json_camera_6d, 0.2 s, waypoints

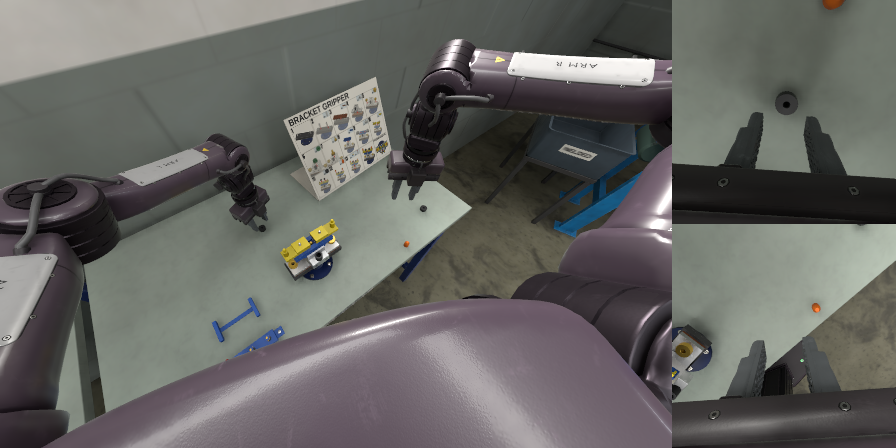R 174 -77 579, 0 55 84, 100 4 -2, 33. L -252 -5 740, 0 54 84, 48 -73 48, 38. Base. Camera 677, 0 -54 -84
{"right": {"position": [0.174, -0.077, 0.579], "rotation": [0.043, -0.837, 0.545, 0.999, 0.037, -0.022], "gripper": 0.033}, "left": {"position": [-0.252, -0.005, 0.740], "rotation": [-0.876, -0.405, 0.264, 0.483, -0.734, 0.477], "gripper": 0.038}, "base": [0.000, 0.000, 0.000]}

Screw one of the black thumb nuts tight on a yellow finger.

{"right": {"position": [0.174, -0.077, 0.579], "rotation": [0.043, -0.837, 0.545, 0.999, 0.037, -0.022], "gripper": 0.033}, "left": {"position": [-0.258, -0.004, 0.754], "rotation": [-0.916, -0.338, 0.217, 0.402, -0.771, 0.494], "gripper": 0.038}, "base": [0.000, 0.000, 0.000]}
